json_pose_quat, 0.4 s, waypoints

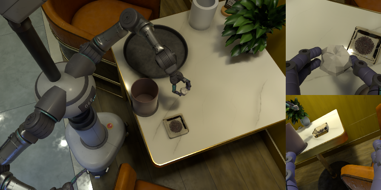R 273 -281 859, 68 73 -7, 66 -65 -38, 83, tips 0 -50 96, 8 49 97, -8 49 97. L 458 202 952, 60 -10 -79, -42 -89 -20, 29, tips 0 22 96, 8 -18 97, -8 -19 97. Camera 522 -291 1855, -21 40 -89, 90 45 -1
{"right": {"position": [0.273, -0.281, 0.859], "rotation": [0.386, -0.715, -0.156, -0.562], "gripper": 0.083, "thumb": [0.000, -0.050, 0.096], "index": [0.008, 0.049, 0.097], "middle": [-0.008, 0.049, 0.097]}, "left": {"position": [0.458, 0.202, 0.952], "rotation": [0.028, -0.916, 0.238, -0.322], "gripper": 0.029, "thumb": [0.000, 0.022, 0.096], "index": [0.008, -0.018, 0.097], "middle": [-0.008, -0.019, 0.097]}}

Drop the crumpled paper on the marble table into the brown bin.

{"left": {"position": [0.363, 0.175, 0.946], "rotation": [0.038, -0.927, 0.277, -0.250], "gripper": 0.014, "thumb": [0.000, 0.019, 0.095], "index": [0.008, -0.017, 0.096], "middle": [-0.008, -0.017, 0.096]}}
